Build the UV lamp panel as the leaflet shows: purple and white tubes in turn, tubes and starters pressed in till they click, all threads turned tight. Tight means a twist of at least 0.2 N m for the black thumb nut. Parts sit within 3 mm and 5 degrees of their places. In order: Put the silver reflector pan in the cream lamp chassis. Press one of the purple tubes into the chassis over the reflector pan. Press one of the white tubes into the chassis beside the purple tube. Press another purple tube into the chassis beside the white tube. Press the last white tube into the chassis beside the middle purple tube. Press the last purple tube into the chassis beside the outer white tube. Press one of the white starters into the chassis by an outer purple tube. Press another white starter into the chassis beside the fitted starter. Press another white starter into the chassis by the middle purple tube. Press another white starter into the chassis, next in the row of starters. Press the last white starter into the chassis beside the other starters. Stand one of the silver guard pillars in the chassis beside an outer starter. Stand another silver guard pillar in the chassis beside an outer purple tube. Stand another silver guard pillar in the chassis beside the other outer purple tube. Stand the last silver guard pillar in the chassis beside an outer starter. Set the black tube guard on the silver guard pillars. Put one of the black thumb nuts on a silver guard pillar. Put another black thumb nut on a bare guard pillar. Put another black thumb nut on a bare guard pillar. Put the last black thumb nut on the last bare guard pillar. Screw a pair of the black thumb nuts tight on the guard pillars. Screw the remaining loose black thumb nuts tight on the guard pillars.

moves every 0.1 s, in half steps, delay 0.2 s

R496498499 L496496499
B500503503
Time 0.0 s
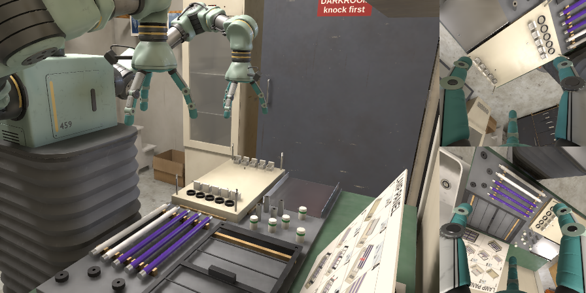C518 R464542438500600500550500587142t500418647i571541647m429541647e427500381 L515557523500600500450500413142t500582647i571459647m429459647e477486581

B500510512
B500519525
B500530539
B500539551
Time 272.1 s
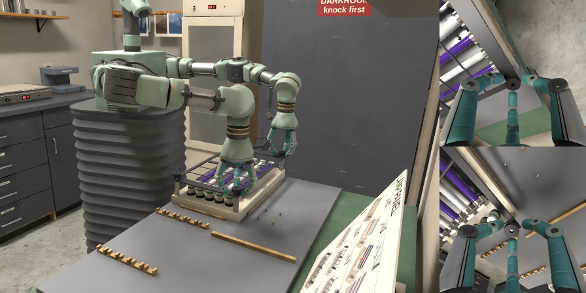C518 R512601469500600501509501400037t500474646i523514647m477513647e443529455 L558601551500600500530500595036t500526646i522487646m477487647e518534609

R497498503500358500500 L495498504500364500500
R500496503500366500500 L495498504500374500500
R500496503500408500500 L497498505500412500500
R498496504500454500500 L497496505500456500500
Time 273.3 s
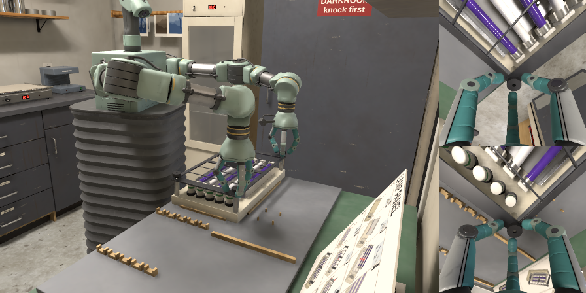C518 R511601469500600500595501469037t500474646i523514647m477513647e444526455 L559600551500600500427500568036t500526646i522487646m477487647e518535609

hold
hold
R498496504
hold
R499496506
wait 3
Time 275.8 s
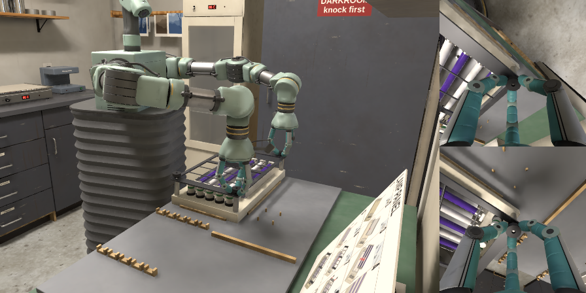C518 R512601470500600501440501420019t500483646i517510646m486506645e443531455 L558601551500600500586500551020t500519646i515490646m487491646e518533608

R496494495500644500500 L500496503499638498500
R496496495500644500500 L500496503500638500500
R496496495500644500500i482488489m519494490 L500494503500638500500
R495496497498644501500 L500494503500640500500i483515488m516515489
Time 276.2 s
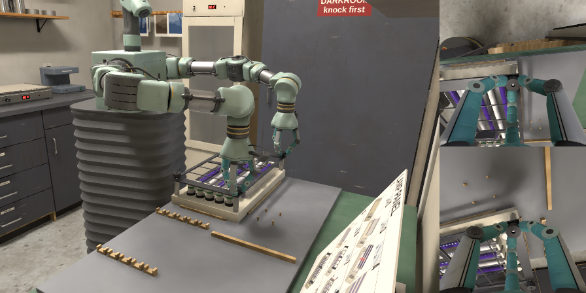C518 R512601470501600500400501495019t500483646i517510646m485506645e443534454 L558601551500600500595500469020t500518646i514490646m486490646e518531609

R493496495498644501500 L498494501499640498500
R493496495498644501500 L498494501499638498500
R492496496500644500500 L498494501499638498500
R492494499500646500500 L497494500499638498500
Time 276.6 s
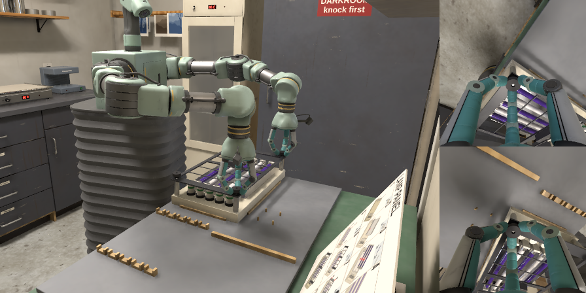C518 R513601470500600499432501574019t500483646i516510646m485506646e443537454 L558601551499600501540501408020t500518646i514490646m486491646e518530608

R492494499501646502500 L497494500499638498500t500485493i485515489
R492496499501644502500i483486490m520494489 L497494500497638500500
R491494502501644502500 L497494500498640501500
R491494502500644500500 L494494499500640500500
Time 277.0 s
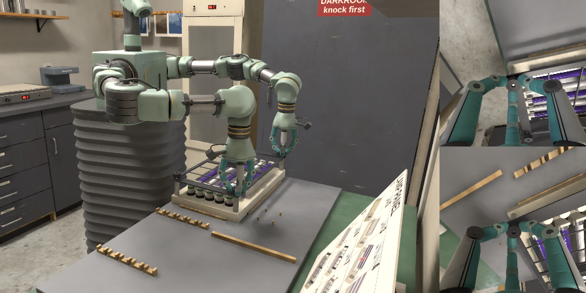C518 R512601470500600500514500599019t500484646i516511646m485507646e443541454 L559601551500600501458501409020t500519646i514490646m485491646e518530608

R493496504501644502500e509516505 L494494499499640498500
R493494504501644502500i481486488m519492489 L493494501499638498500
R494494505501636502500 L493494501498630501500
R494494505500594500500 L493496501498590501500i486515489
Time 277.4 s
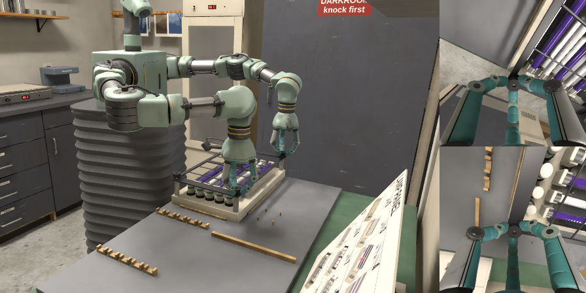C518 R512601469500600501591500542019t500484646i518510647m487509646e442544455 L559601551500600500402500482020t500519646i513490645m485492646e517529608

R495494504500546500500 L494494502498546501500
R497494505
hold
Ri479487487m517491490
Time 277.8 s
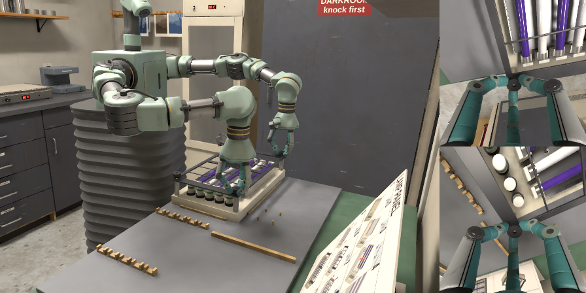C518 R512601469500600501600500502019t500484646i519510647m487509645e442546455 L559601551500600500403500522020t500520646i514491645m485492646e517529608

R497494505t500511494i484490491m513493493 Lt500488494i489510493m513510492
R497494505500494500500t500504498i494497498m505498498 L494496502500494500500t500496498i496504498m505503498
R497494505500482500500t500499500i501500500m500501500 L494496502500482500500t500501500i501500500m499500500
R497496505500442500500t500498500i502501500m498501500 L493496504500444500500t500502500i502499500m498499500
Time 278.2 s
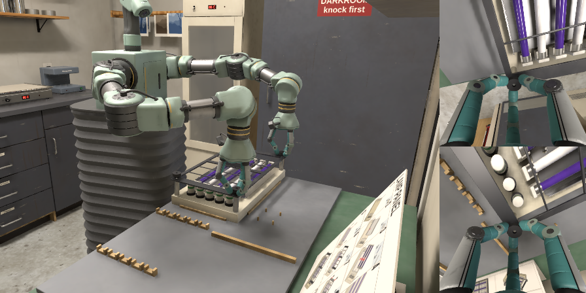C518 R512601469500600501600500502019t500484646i519510647m487509645e442546455 L559601551500600500403500522020t500520646i514491646m485492646e517529608

R498496504500402500500t500497500i503501500m498502500 L493496504499404498500t500503500i503498500m497499500
R498496504500372500500t500496500i504501500m498502499 L494498505499376498500t500504500i504498500m497499500
R498496504500366500500t500493501i505502500m495505500 L495498504500368500500i505497500m494498499
R498496504499364498500i502501500m495504500 L495498504500368500500i505498500m495498499
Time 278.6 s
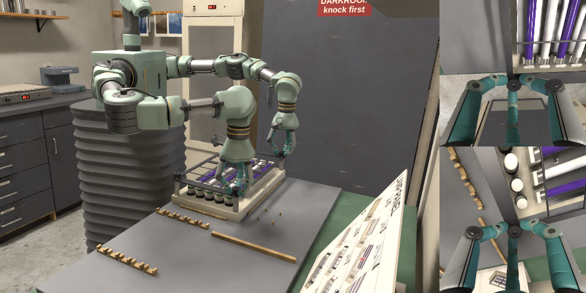C518 R512601469500600501592500539026t500481646i521512647m483509646e442544455 L559601551500600500401500485027t500523646i516490646m482489647e517529608

R498498501499364498500t500496500i500500499 L497498503500368500500i504498501m497498500
R498498501500364500500t500498500m498500501 L497498505500368500500e499520496
R498498501500364500500 L497498505500366500500
R498496504500364500500t500499500i499500500m500499500 L497498505500366500500
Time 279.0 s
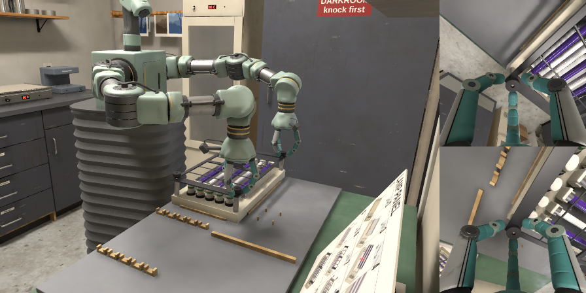C518 R512601469500600500532500595036t500475647i524513647m478514646e442540454 L558601551500600500443500418035t500526647i521487646m477487646e517530608

R498496504499364498500 L498498504499368498500
R498496504499364498500 L497498503499368498500
R498496501500364500500 L495498504500368500500
R498496501500364500500 L495496504500368500500
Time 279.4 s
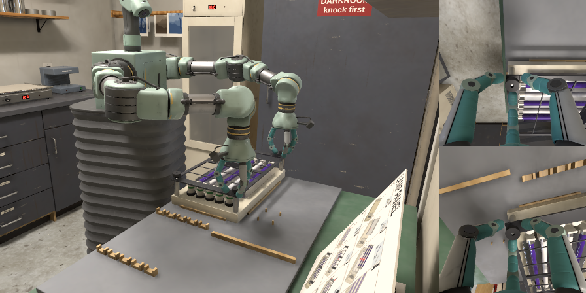C518 R512601469500600500452500587036t500474647i523513647m478513647e442537454 L559601551500600500521500402036t500526647i522487647m477487647e518532609

R498496501500364500500 L495496504500368500500
R498496504500364500500 L495498504500368500500
R498496504500364500500 L495498504500366500500
R498496504500364500500 L497498505500366500500
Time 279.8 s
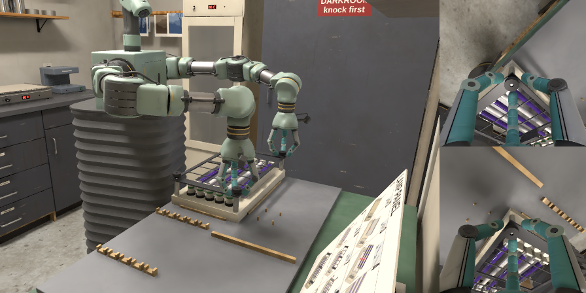C518 R512601469500600500403500523036t500474647i523513647m478513646e443534454 L559601551500600500585500448036t500526647i522487647m477487647e518532609

R497498503499364498500 L497496505500366500500
R498496501499364498500 L495498504500368500500
R498496501500364500500 L497496503500368500500
R498496501500364500500 L497498503500368500500
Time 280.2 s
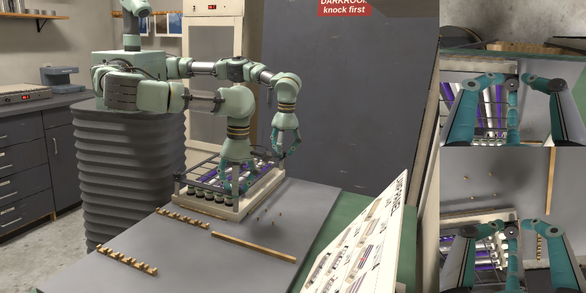C518 R512601469501600500418500443036t500474647i523513647m478513646e443532454 L559601551500600500596500527036t500526647i522487647m477487647e518533609

R498496504500364500500 L497496503500368500500
R497498503500364500500 L497498505500368500500
R497496503500364500500 L495496504500368500500
R498496501500364500500 L497498505500366500500
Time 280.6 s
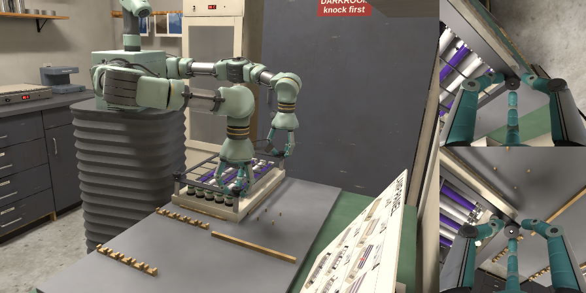C518 R512601469501600500487500401036t500474647i523513647m478513646e443530455 L559601551500600500547500588036t500526647i522487647m477487647e518534609

R500496503500362500500 L495498504500366500500
R500496503500362500500 L497498505500366500500
R498496504500370500500e511484507 L497496505500376500500
R498496504500410500500 L498496504500414500500
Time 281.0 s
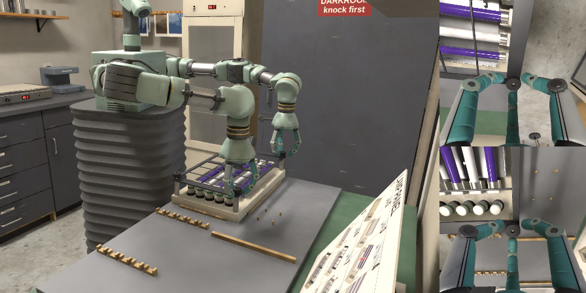C518 R512601469500600501565500424036t500474647i523513647m478513646e444527455 L558601551500600500468500595036t500526647i522487647m477487647e518535609

L497498503500456500500
L495498504
hold
hold
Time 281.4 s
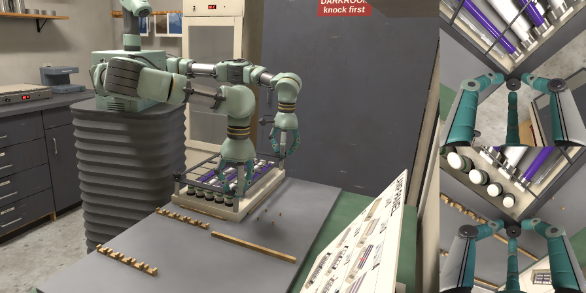C518 R512601469500600501594500465036t500474647i523513647m478513646e444526456 L559601551500600500427499568036t500526647i522487647m477487647e518536609

Rt500504500i496498500m503498500 Lt500496500i496503500m504502500
Rt500505500m504498500 L497496503499502498500t500495500m505502500
R497498503500504500500t500505500i496498500m504498500 L497496503499504498500t500495500i495503500m505503500
R497498503500510500500t500505500i495498500m504498500 L497496503500512500500t500495500i495503500m505503500
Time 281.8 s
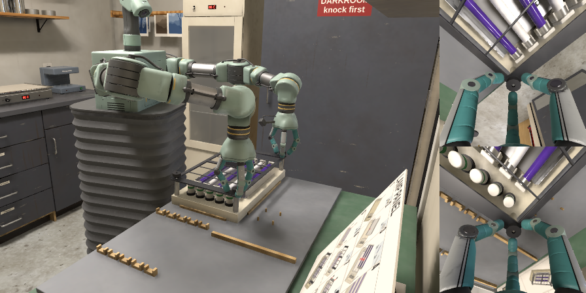C518 R512601469500600501594501465033t500476647i521512647m479512647e444526456 L558601551500600500427499568033t500524647i521488647m479488647e518536609

R497498503500530500500t500505500i499500500m504498500 L497498505500530500500t500499500i495503500m505503500
R498496501500554500500t500505500m504498500 L495498504500554500500t500501500i495503500m505503500
R498496501500588500500t500501500m504497500 L497498503500586500500t500498499i498501499m502501499
R498496501500616500500t500503499i494497498m503498499 L497498503500614500500t500491497i492506495m509504495
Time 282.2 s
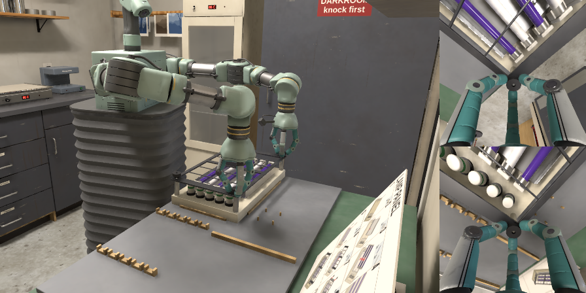C518 R512601470500600501589501455024t500482647i519511647m483510647e444526455 L558601551500600500435500576023t500521647i516491647m483490647e518535609

R498498504500636500500t500510495i487492494m510494494 L497498505500632500500t500485494i485510490m516509490
R500498503498642501500t500516492i480489490m516491490 L497496505500638500500t500482491i480513487m521511487
R500496503498644501500t500517491i480488488m517490489 L498496504500638500500m519511488
R501496502497644500500t500517491i480488488 L498496504500638500500
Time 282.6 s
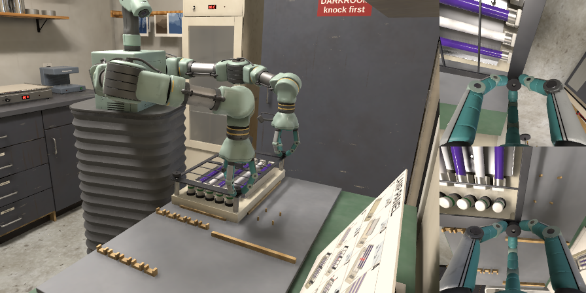C518 R511601469500600501539501408020t500482647i518510647m486508646e443528455 L558601551500600500498500600020t500520647i514490646m485491646e518534609

R500496500499644498500 L498496504499638498500
R500496500499644498500i481488489m517492490 L498496504499638498500t500484493m518512489
R500496497499644498500 L500496503500638500500
R500496497497644500500 L500494503500638500500
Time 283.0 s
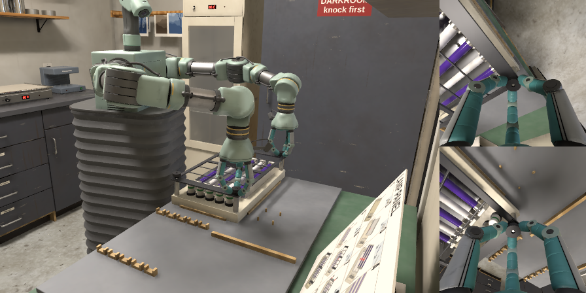C518 R511602470500600501454501411019t500482646i517510646m486507645e443531455 L558601551500600500573500568019t500519646i514490646m486491646e518533609

R499494496498644501500 L500494503500638500500
R499494496500644500500 L500496503499638498500
R498496494500644500500 L498496501499638498500
R496496495499644498500i483487490m518493490e504512499 L498494501499638498500i483515488m519513488
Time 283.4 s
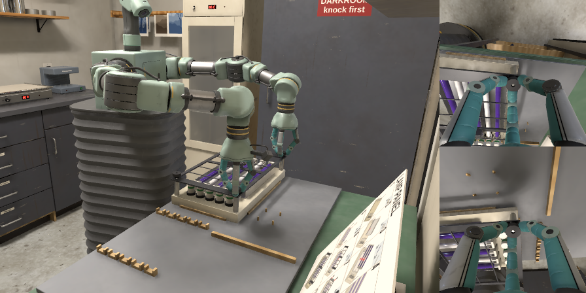C518 R512602470500600500402500478019t500482646i516510646m486506645e443534455 L558601551500600500600501490019t500518646i513489646m485491646e518532608

R496496495498644501500 L498494501500640500500
R496494495498644501500 L498494501500640500500
R493496495498644501500 L498496501500638500500
R493494495498644501500 L498494501499638498500
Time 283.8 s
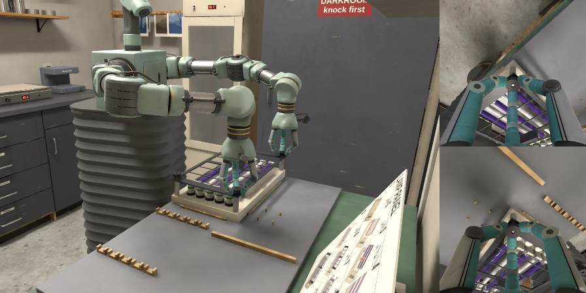C518 R512602470500600500421500561019t500483646i516511646m486507646e443536454 L558601551499600500558501419020t500518646i513489646m485490646e518531608

R492494496498644501500i483486489m519492489 L497494500499638498500
R493494498500644500500 L496494501499638498500
R492494499500644500500 L496494501499638498500
R492494499500644500500 L496494501500638500500
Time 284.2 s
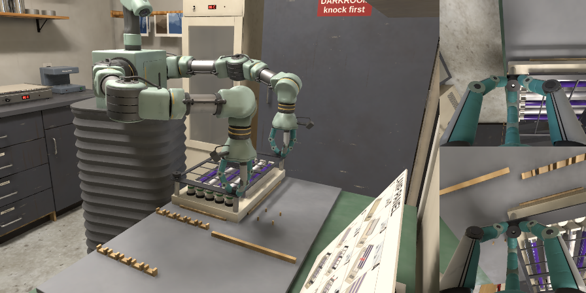C518 R513602470500600500496500600019t500483646i516511646m486508646e443540455 L559601551500600501478500402020t500518646i513489646m485491646e518530608

R491494502501644502500 L496494501498640501500
R491494502501644502500i482484488 L496494501498640501500
R493494504500644500500 L496494501498638501500
R493494504498636501500 L494494502499630498500
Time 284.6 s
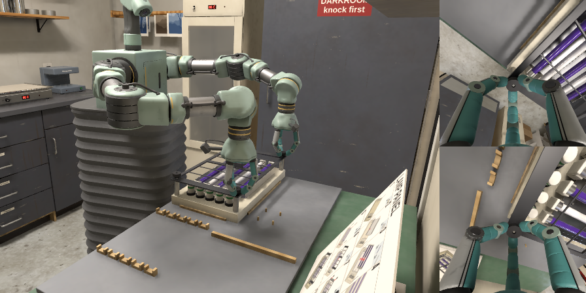C518 R512602469500600500574500567019t500484646i517511646m486509646e442544455 L559601551500600500412500452019t500519646i513489646m484491646e517529608

R495494504500596500500 L494494502499592498500t500483491i484514489
R495494504501548502500
Ri478489488m515489490
Ri476491488m513488491
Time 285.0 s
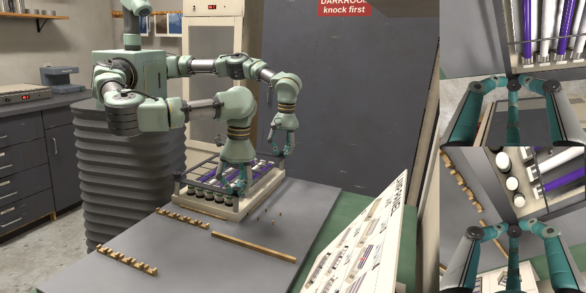C518 R512602469500600500600500500019t500484646i520507647m489510645e442547455 L559601551500600500402500520019t500519647i513490646m484492646e518529608

hold
Rt500512495i481493492m510491494 Lt500487494i488511493m515509492
R498494507500494500500t500504498i494498498m504497498 L495494504500494500500t500495498i496504498m505503498
R498494507500482500500t500499500i501500500m500501500 L495494504500482500500t500501500i501500500m499500500
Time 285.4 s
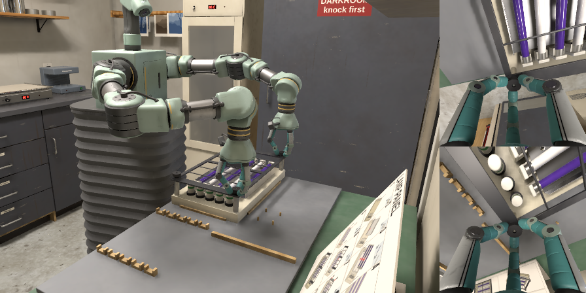C518 R512602469499600501600501498019t500484646i521507647m489510645e442547455 L559601551500600500402500522019t500519646i513490646m484492646e517529608

R498494507500442500500t500498500i502501500m499501500 L495496504500444500500t500502500i502499500m498499500
R498496507500402500500t500497500i503501500m498502500 L495496504500406500500t500503499i502498499m497499499
R497496505500372500500t500496499i504501499m498502499 L495498504500378500500t500504499i503498499m497499499
R498498504500364500500t500494500i503504499m494503499 L495498504500370500500t500506500i506497500m495498499
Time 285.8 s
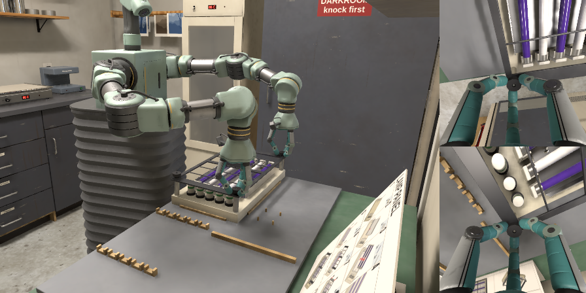C518 R512602469499600501599501517024t500482646i522509647m486511646e443545455 L559601551500600500400500503024t500521647i515489646m482489647e517529608

R498496504500362500500t500495501i500503500m493502500 L495498504500368500500t500503501i506498501m495498500e496516493
R500496503500362500500t500496501i498503501m492501501e503476500 L497498505500366500500i505499501m497498501
R497498503500362500500i498501500m496500501 L497498505500366500500m499499500
R498496501500364500500 L497498505499368498500i502500500
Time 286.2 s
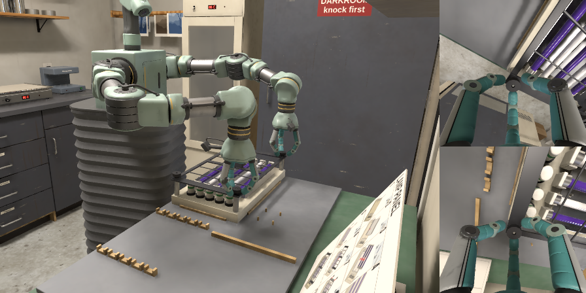C518 R512602469499600500554500584035t500476646i525512646m480513646e443542455 L558601550500600500427500431035t500526647i520487646m477488646e517530608

R497498503500364500500i499500500 L495496504499368498500m501500500
R497498503500364500500m501500500 L495498504500368500500
R498496504500362500500 L497498503500368500500
R498496501500362500500 L497498503500368500500
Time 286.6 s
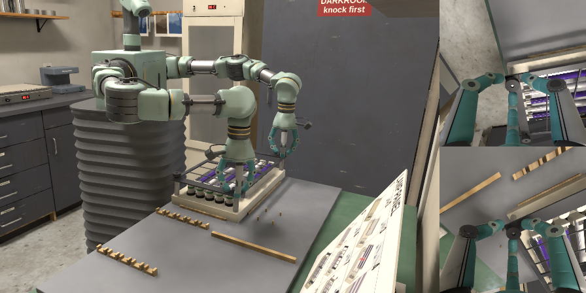C518 R512602469499600500474500596036t500474647i523513646m477513646e443538454 L559601551500600500500500400036t500526647i522487646m477487646e518531609

R500496503502362499500 L495496504500368500500
R497498503502364499500 L497496505500366500500
R498496504500364500500 L497498505500366500500
R497496503499362498500 L495498504500366500500
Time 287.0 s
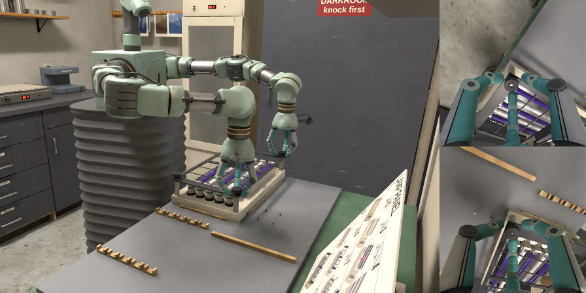C518 R512602469500600500410500544035t500474647i522513647m478513646e443535454 L559601551500600500573500431036t500526647i522487646m478487647e518531609

R500496503499362498500 L495498504500368500500
R498498501500362500500 L495498504500368500500
R497496503500364500500 L495498504500368500500
R497496503500364500500 L495498504500368500500
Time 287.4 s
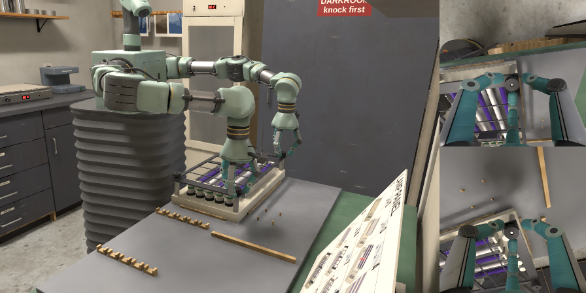C518 R512602469501600500407501462035t500474647i522513647m478513646e443532454 L559601551500600500600500506036t500526647i522487646m478487647e518532609

R497496503500364500500 L498496504500368500500e497518490
R498496501500362500500 L497496505500368500500
R500498503500362500500 L497496505500366500500
R500496503500362500500 L497498505500366500500
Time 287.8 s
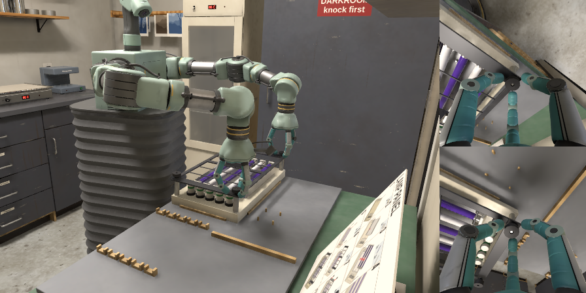C518 R512602469500600500466500406035t500474647i522513647m478513646e443530455 L559601551500600500564500577036t500526647i522487646m478487647e518534609

R498496504500362500500 L497498503500368500500
R497496503500362500500e511482507 L497498503500368500500
R497496503500364500500 L495496504500368500500
R500496503500370500500 L495496504500374500500
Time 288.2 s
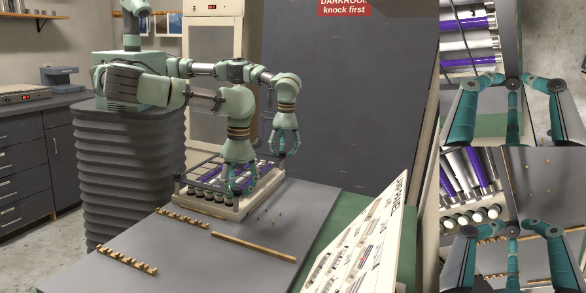C518 R512602469500600501548500412035t500474647i522513647m478513646e444528455 L559601551500600500488500599036t500526647i522487646m478487647e518535609

R498496504500410500500 L497498505500412500500
R498498504500454500500 L498498504
R497498503
hold
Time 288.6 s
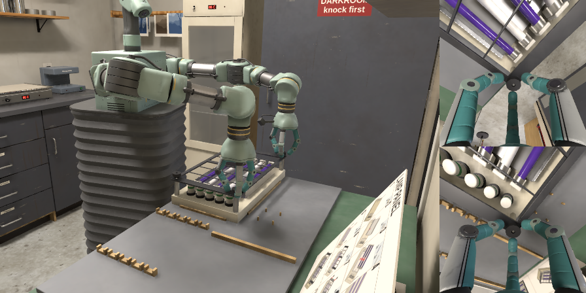C518 R512602469500600501593500463035t500474647i522513647m478513646e444526456 L559601551500600500429499570036t500526647i522487646m478487647e518536609

L495496504499500498500
hold
Ri501500500
hold
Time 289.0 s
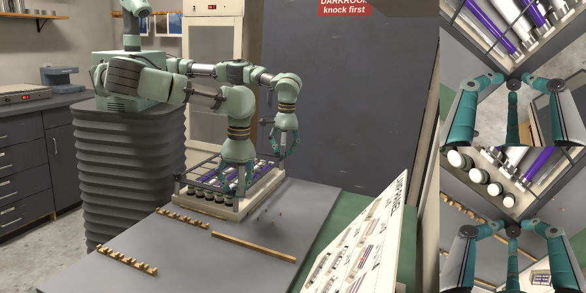C518 R512602469500600501594501465035t500474647i522513647m478513646e444526456 L559601551500600500427500569036t500526647i522487646m478487647e518536609

Rt500504500i496498500m503498500 Lt500495499i497502500m504502500
Rt500505500 Lt500494499i496503500m504503500
Rt500505500m504498500 Lt500494500m505503500
R497498503500504500500t500505500i495497500m504498500 L495498504500504500500t500495500i496503500m505503500
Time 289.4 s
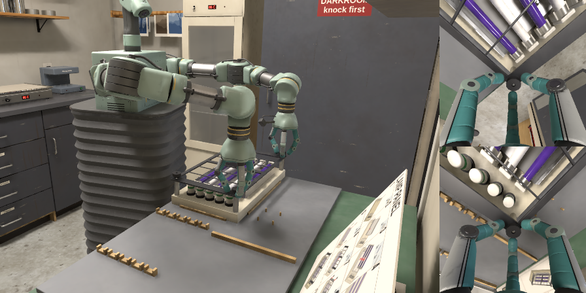C518 R512602469500600501594501465031t500477647i520512647m480512646e444526456 L559601551500600500427500569031t500522647i520488647m480488647e518536609

R498498501500512500500t500505500i495497500m504498500 L497498503500512500500t500501500i496502500m505503500
R498498501500530500500t500505500i500499500m504497500 L497498503500530500500i496502500m502501500
R498498501498554501500t500500499m504497500 L497498503500554500500i496502500m500500499
R498498501498588501500t500502499i496499499m501499500 L495498504500586500500t500496499i497502499m505503498
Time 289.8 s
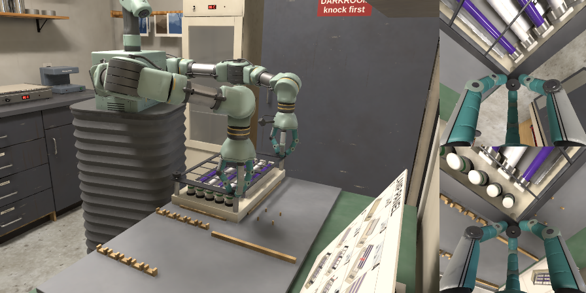C518 R512601470500600501591501459023t500481647i518510647m483510647e444526456 L559601551500600500432500574024t500522647i517490647m483491647e518536609

R500498503500618500500t500508496i487495495m507495496 L495498504500614500500t500490497i491506495m512506495
R500498503499636498500t500515493i479491490m514492491 L497498505500632500500
R497498503499642498500t500519491i477489487m518490488 L498498504500638500500t500490496i490508494m512507494
R498496501498642501500m518491489 L498496504500638500500t500489496i488509493m513508493
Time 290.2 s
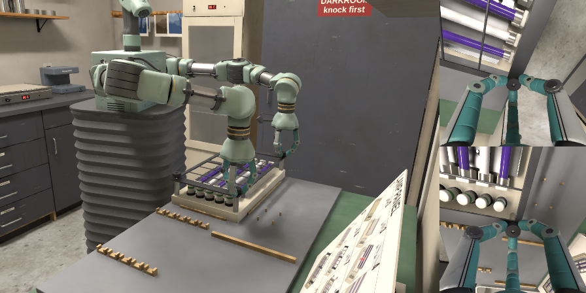C518 R512602469500600501549501413020t500481647i517509647m485508646e444528455 L558601551500600500488500599021t500520647i514490646m485491647e518534609

R500496500500644500500m517492490 L498496504500638500500t500488494i486510491m515510491
R500496500500644500500t500517492 L498496504500638500500t500486494i484511490m516511490
R500496500499644498500 L498496504500638500500t500485492i482512488m518512488
R499496498497644500500 L498496504499638498500i482513488m519513488
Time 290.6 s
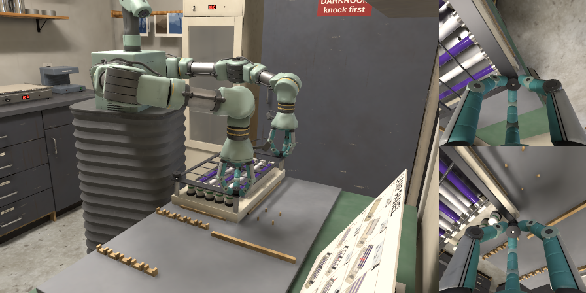C518 R512602470500600501464501407019t500482646i517509646m486507645e443530455 L558601551500600500566500575020t500519646i514490646m486491646e518533609

R500496497498644501500 L500496503499638498500t500485492
R497496497498644501500i475494488 L500496503499638498500
R497496497500640500500i474496488m518491490 L500496503500634500500
R497496497500612500500 L500496503500608500500
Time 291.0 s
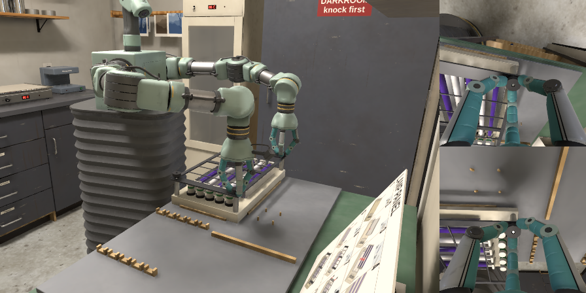C518 R512602470500600500406500467020t500483646i519506646m485508646e443533455 L558601551500600500600500500019t500518646i514489646m486490646e518532609

R496496498500582500500 L500496503499576498500
R496496498500558500500i477493488m520492488 L500494503499554498500
R494496499498550501500 L498494501499546498500
R494496499500548500500 L498496501499546498500
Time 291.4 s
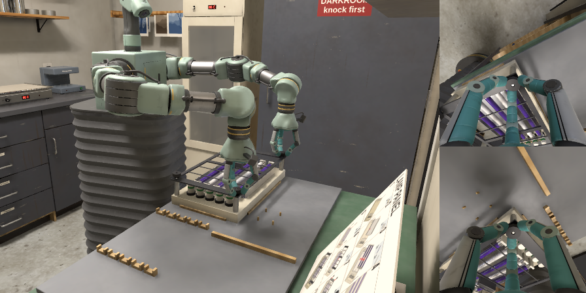C518 R512602470501600500404501528020t500483646i517508646m483507646e443535454 L558601551499600500583501445019t500518646i514489646m486490646e518532609

R494496499500552500500e507500502 L498496501499550498500
R494496499500580500500m522492488 L498494501499578498500
R494496499498610501500 L498494501499608498500
R496496501498634501500 L498496501499630498500
